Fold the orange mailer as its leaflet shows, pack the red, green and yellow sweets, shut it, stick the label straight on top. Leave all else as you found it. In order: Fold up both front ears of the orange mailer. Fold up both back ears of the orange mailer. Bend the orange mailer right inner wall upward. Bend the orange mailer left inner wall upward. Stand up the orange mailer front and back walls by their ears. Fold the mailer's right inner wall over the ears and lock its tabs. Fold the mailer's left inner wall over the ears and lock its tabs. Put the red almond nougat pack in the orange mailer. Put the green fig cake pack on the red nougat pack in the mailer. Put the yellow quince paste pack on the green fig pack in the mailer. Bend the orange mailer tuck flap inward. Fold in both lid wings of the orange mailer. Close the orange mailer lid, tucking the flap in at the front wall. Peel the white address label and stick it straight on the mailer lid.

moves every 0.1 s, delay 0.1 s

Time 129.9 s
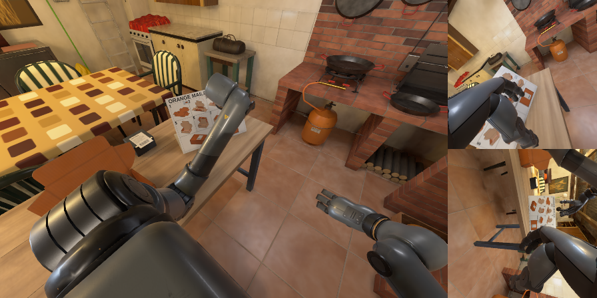C545 R596634312537574556418498557059t517509623i527584625m506585625r484585621e603600184 L510600385501600505477505403081t516502624i528405625m506405625r483405621e466616308 E540546

B556497455
B549497460
B542498466
B534498473
B526499480
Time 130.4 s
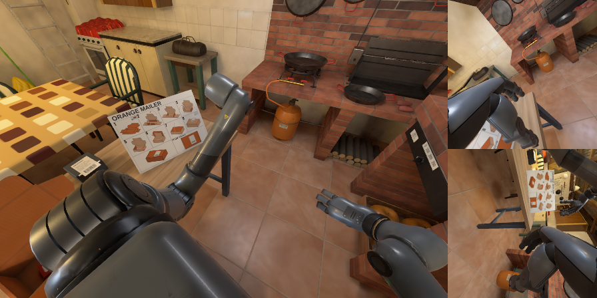C545 R595634312537574556418498557059t517509623i527584625m506585625r484585621e602600184 L510600385501600505477505403081t516502624i528405625m506405625r483405621e466616308 E540546

R498498499 L497499498 B517499487
R497498500 L496499499 B508499494
B503499499
B505499502
B511499504
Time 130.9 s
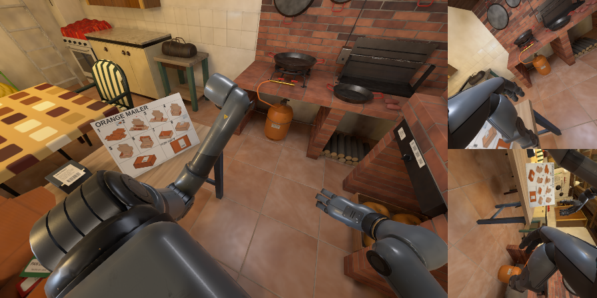C545 R596633313538573557418499557059t517509623i527584625m506585625r484585621e604600186 L510599386501600505477505403081t516502624i528405625m506405625r483405621e467616309 E540546

L502501501 B517499507
B523499512
B528500517
B533500522
B537500524
